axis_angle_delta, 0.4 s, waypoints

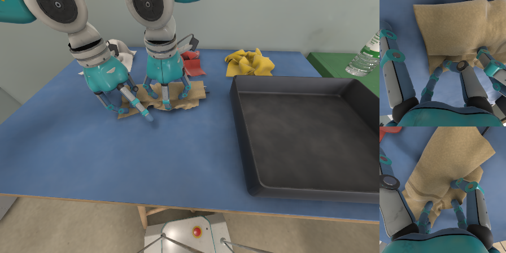R 467 -5 20, 13 -2 -99, -98 17 -13, 123, tips 0 -102 103, 28 0 123, 0 35 126, -40 0 123. L 444 106 14, -2 -15 -99, 67 -74 10, 6, tips 0 10 123, 96 0 108, 0 -10 123, -96 0 108. Base. Head -9 52. Camera 150 -11 277, 61 -9 -78, -15 -99 0

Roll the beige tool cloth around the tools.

right position: 0.3 -0.1 -0.4; gripper: 12.6; thumb: 0.0 0.0 0.0; index: 0.3 0.0 0.1; middle: 0.0 1.1 0.0; ring: -0.1 0.0 -0.1
left position: 0.0 0.1 -0.3; rotation: -0.03 0.99 -0.15 0.2; gripper: 1.4; thumb: 0.0 0.0 0.0; index: -0.1 0.0 0.0; middle: 0.0 -0.8 0.4; ring: 0.0 0.0 0.0
base: 0.0 0.0 0.0
